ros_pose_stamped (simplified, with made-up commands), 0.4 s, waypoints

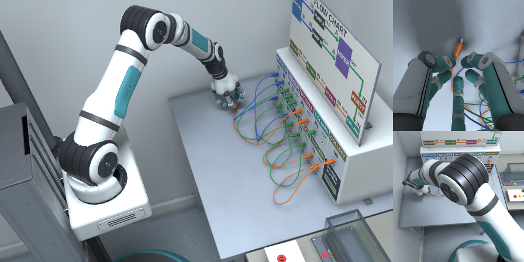R 591 371 55, 29 -2 -96, 26 -96 9, 23, tips 0 -20 146, 19 -6 146, 11 16 147, -12 16 147, -19 -6 147. Camera 163 -771 1170, 16 68 -72, 94 -33 -10
pose: {position: {x: 0.5910, y: 0.3714, z: 0.0553}, orientation: {x: 0.980, y: 0.136, z: 0.141, w: 0.029}}
gripper: {position: 0.0232}
thumb: {thumb_x: 0.0000, thumb_y: -0.0200, thumb_z: 0.1464}
index: {index_x: 0.0188, index_y: -0.0060, index_z: 0.1463}
middle: {middle_x: 0.0114, middle_y: 0.0156, middle_z: 0.1466}
ring: {ring_x: -0.0117, ring_y: 0.0156, ring_z: 0.1466}
little: {little_x: -0.0186, little_y: -0.0060, little_z: 0.1467}

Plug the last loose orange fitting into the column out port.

pose: {position: {x: 0.5945, y: 0.3722, z: 0.0529}, orientation: {x: 0.960, y: 0.163, z: 0.229, w: 0.014}}
gripper: {position: 0.0239}
thumb: {thumb_x: 0.0000, thumb_y: -0.0204, thumb_z: 0.1470}
index: {index_x: 0.0192, index_y: -0.0061, index_z: 0.1467}
middle: {middle_x: 0.0116, middle_y: 0.0159, middle_z: 0.1468}
ring: {ring_x: -0.0120, ring_y: 0.0158, ring_z: 0.1468}
little: {little_x: -0.0188, little_y: -0.0063, little_z: 0.1471}
